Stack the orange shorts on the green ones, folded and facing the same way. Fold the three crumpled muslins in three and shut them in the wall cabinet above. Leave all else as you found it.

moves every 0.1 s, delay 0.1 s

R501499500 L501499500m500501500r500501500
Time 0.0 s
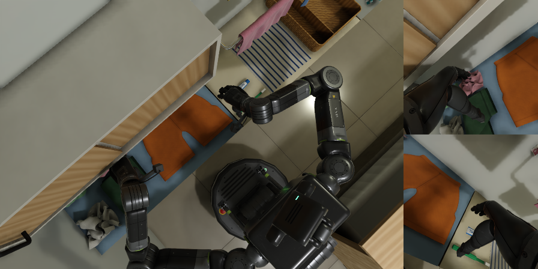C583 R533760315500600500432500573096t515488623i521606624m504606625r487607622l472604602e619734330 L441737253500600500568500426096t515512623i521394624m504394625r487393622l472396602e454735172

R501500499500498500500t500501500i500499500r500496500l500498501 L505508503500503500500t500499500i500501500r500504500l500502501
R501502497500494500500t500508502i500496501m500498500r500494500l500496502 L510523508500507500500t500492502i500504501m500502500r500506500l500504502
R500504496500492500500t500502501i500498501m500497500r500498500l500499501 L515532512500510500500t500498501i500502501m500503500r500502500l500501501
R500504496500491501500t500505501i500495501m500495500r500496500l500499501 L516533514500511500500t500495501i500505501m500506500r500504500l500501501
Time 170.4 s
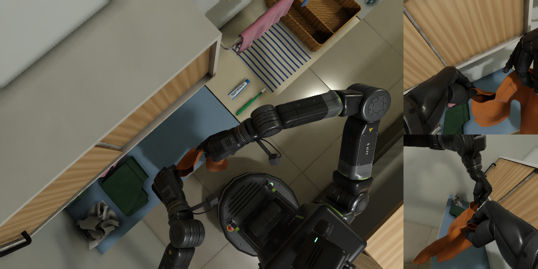C583 R513708260474595483414469460000t513529622i521541622m504542623r488544620l472588610e621680298 L482708250504592538565526429000t520455624i520445627m505459622r488453622l472451610e471691141

R495498492493509497500 L498499500503501498500
R495499492493509498500 L498498499503501498500
R494499493493509499500 L499499499503501499500
R493499493494509500500 L499499500503501499500
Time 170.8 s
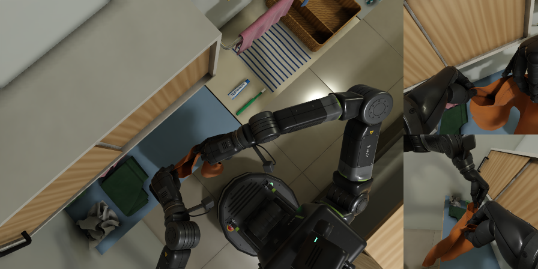C583 R510708256475594476408469475000t513529622i521541622m504542623r488544620l472588610e620676295 L480708250508590542565527429000t520455624i520445627m505459622r488453622l472451610e470693139

R492499494494509501500 L498499501503501498500
R491499495493509501500e497486489 L498499501503500498500
R490499495493509501500e495485487 L498499501503501499500
R489498496494510501500e494485487 L499499500504501499500
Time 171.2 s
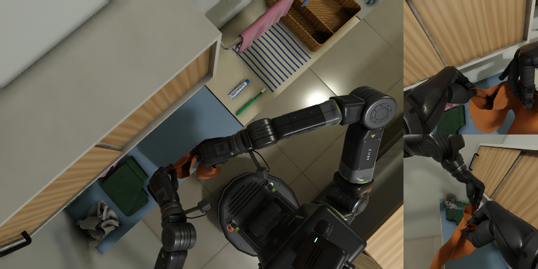C583 R506708254471591470406467490000t513529622i521541622m504542623r488544620l472588610e618671292 L479708251510588546565529430000t520455624i520445627m505459622r488453622l472451610e470695138

R488499496494510501500e492486487 L498499500504501498500
R489499496494509501500 L498499501503501498500
R494499498496505501500
L501498501501500500500
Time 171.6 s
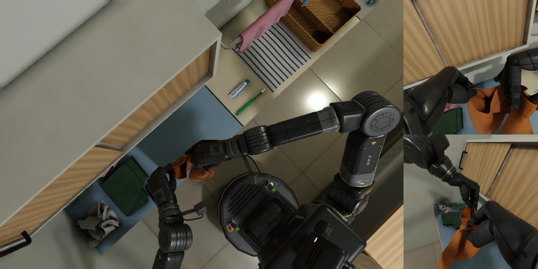C583 R501708252465588466406466507000t513529622i521541622m504542623r488544620l472588610e616665286 L478708251513586550565530430000t520455624i520445627m505459622r488453622l472451610e469698136

R501499501
hold
hold
hold
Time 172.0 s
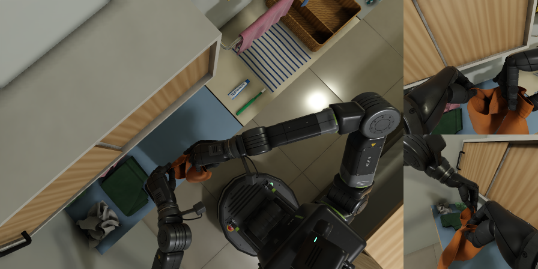C583 R500708252464587466407465508000t513529622i521541622m504542623r488544620l472588610e615665285 L478708251514585550565531430000t520455624i520445627m505459622r488453622l472451610e469698136

hold
hold
hold
hold
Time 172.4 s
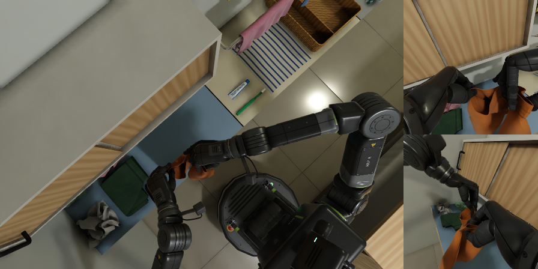C583 R500708252464587466407465508000t513529622i521541622m504542623r488544620l472588610e615665285 L478708251514585550565531430000t520455624i520445627m505459622r488453622l472451610e469698136

hold
hold
hold
hold
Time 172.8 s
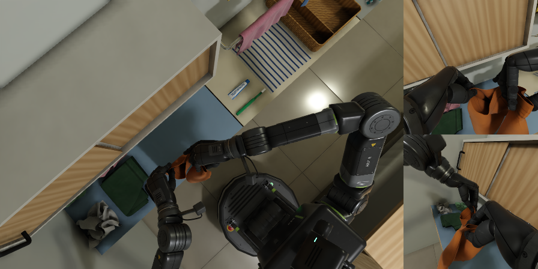C583 R500708252464587466407465508000t513529622i521541622m504542623r488544620l472588610e615665285 L478708251514585550565531430000t520455624i520445627m505459622r488453622l472451610e469698136

hold
hold
hold
hold
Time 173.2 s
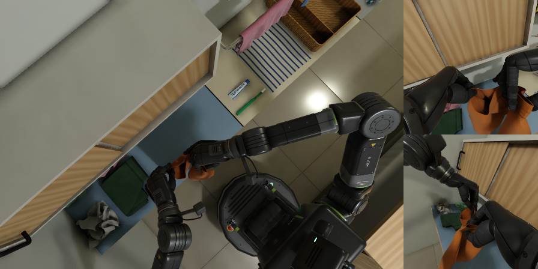C583 R500708252464587466407465508000t513529622i521541622m504542623r488544620l472588610e615665285 L478708251514585550565531430000t520455624i520445627m505459622r488453622l472451610e469698136

hold
hold
hold
hold
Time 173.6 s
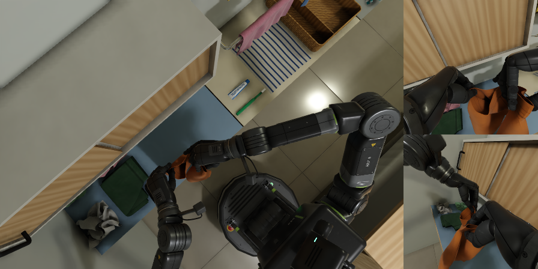C583 R500708252464587466407465508000t513529622i521541622m504542623r488544620l472588610e615665285 L478708251514585550565531430000t520455624i520445627m505459622r488453622l472451610e469698136

hold
hold
hold
hold
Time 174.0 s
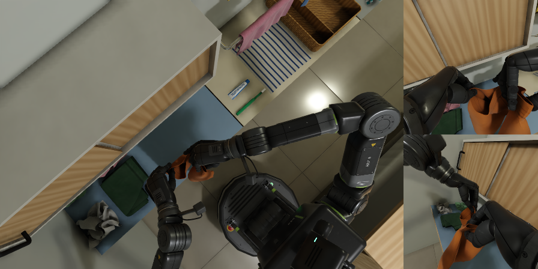C583 R500708252464587466407465508000t513529622i521541622m504542623r488544620l472588610e615665285 L478708251514585550565531430000t520455624i520445627m505459622r488453622l472451610e469698136

hold
hold
hold
hold
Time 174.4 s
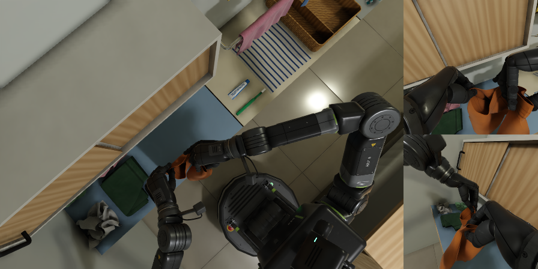C583 R500708252464587466407465508000t513529622i521541622m504542623r488544620l472588610e615665285 L478708251514585550565531430000t520455624i520445627m505459622r488453622l472451610e469698136

hold
hold
hold
hold
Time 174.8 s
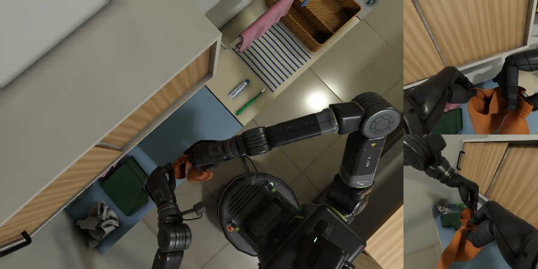C583 R500708252464587466407465508000t513529622i521541622m504542623r488544620l472588610e615665285 L478708251514585550565531430000t520455624i520445627m505459622r488453622l472451610e469698136

hold
hold
hold
hold
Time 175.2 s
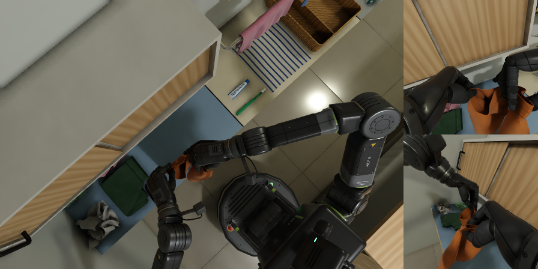C583 R500708252464587466407465508000t513529622i521541622m504542623r488544620l472588610e615665285 L478708251514585550565531430000t520455624i520445627m505459622r488453622l472451610e469698136

hold
hold
hold
hold
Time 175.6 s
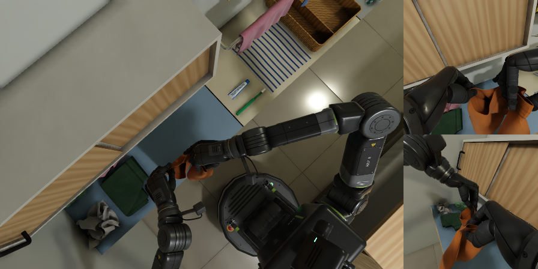C583 R500708252464587466407465508000t513529622i521541622m504542623r488544620l472588610e615665285 L478708251514585550565531430000t520455624i520445627m505459622r488453622l472451610e469698136

hold
hold
hold
hold
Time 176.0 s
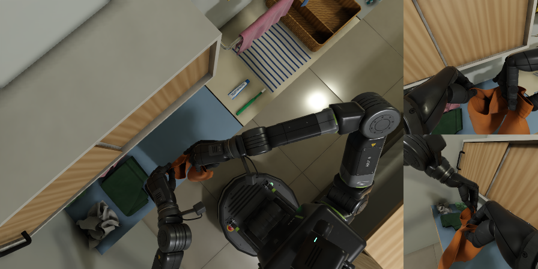C583 R500708252464587466407465508000t513529622i521541622m504542623r488544620l472588610e615665285 L478708251514585550565531430000t520455624i520445627m505459622r488453622l472451610e469698136

hold
hold
hold
hold
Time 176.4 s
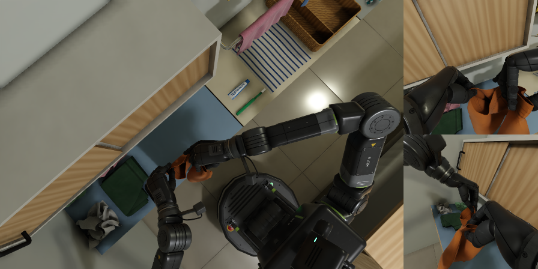C583 R500708252464587466407465508000t513529622i521541622m504542623r488544620l472588610e615665285 L478708251514585550565531430000t520455624i520445627m505459622r488453622l472451610e469698136

R506498503503496500500 L502499499498500501500
R511498506506492501500 L503498498497499502500
R513499509507490501500 L504498498497499503500
R513499509507489501500 L504498498497499503500
